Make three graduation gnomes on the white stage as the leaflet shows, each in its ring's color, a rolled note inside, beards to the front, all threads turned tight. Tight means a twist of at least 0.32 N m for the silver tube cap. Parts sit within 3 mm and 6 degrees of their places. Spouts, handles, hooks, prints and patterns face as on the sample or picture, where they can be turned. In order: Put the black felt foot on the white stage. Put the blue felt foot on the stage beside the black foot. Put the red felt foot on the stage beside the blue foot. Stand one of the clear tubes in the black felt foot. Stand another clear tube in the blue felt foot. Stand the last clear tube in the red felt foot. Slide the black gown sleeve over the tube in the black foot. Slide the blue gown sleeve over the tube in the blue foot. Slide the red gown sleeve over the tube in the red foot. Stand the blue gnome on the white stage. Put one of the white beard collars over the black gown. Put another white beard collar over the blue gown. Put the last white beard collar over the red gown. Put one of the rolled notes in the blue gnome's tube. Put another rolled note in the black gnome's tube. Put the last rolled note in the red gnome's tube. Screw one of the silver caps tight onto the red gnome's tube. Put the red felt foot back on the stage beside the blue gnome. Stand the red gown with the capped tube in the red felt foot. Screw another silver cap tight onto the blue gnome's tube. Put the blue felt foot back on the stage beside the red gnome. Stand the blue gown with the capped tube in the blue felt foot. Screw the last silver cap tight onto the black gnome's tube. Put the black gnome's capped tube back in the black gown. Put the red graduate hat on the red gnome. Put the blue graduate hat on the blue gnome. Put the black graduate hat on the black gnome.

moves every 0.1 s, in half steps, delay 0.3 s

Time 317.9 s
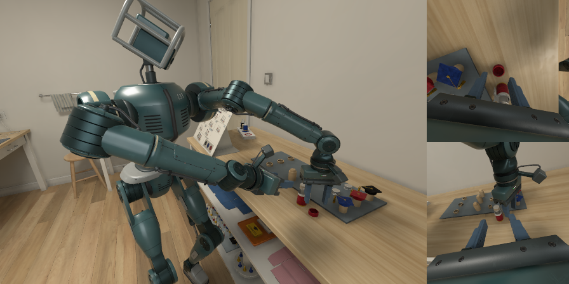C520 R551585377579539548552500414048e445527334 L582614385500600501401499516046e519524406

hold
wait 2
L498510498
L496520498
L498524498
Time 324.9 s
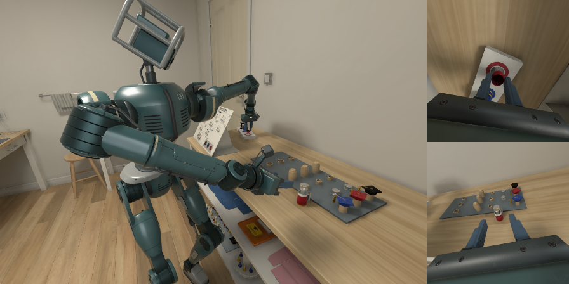C520 R551585377579539548552500414048e445527334 L562611594496599515403500476027e549523521

L502514502
L500512500
L500508500
L501506496
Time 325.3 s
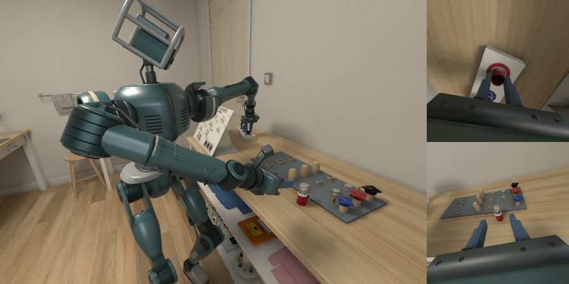C520 R551585377579539548552500414048e445527334 L563614595496599515403500476027e549525522

L501504494498500500500
L500504498492500499500
L500506500486500496500
L500506502482500496500
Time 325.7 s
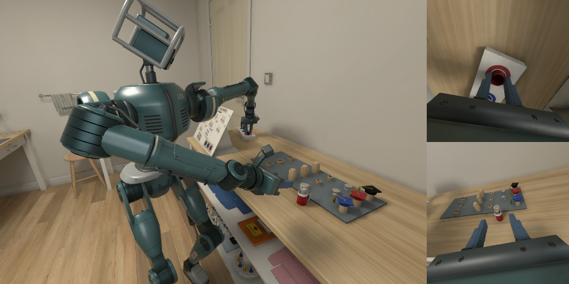C520 R551585377579539548552500414048e445527334 L563615594496599515403500476027e548526523

L500504502480500495500
L500502502486500496500
L500500500494500497518
L500500500
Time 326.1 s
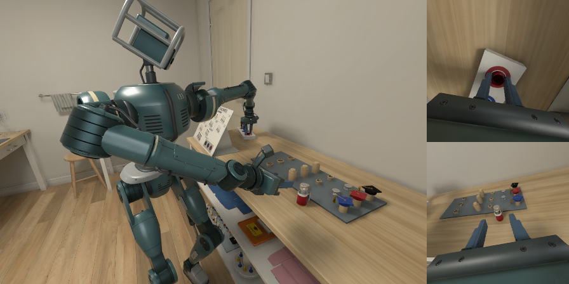C520 R551585377579539548552500414048e445527334 L563616595499600504403500476027e547530526

hold
hold
hold
hold
